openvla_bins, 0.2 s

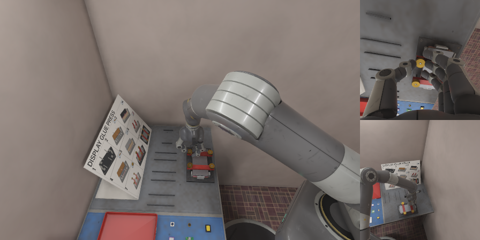R 51 152 903, -3 72 70, 99 -5 9, 20, tips 0 -21 175, 30 15 177, 0 22 179, -30 15 177. Base. Camera 810, 3 -72 -70

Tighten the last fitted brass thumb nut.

128 128 128 126 193 191 9 128 128 128 128 128 128 128 128 128 128 128 128 128 128 128
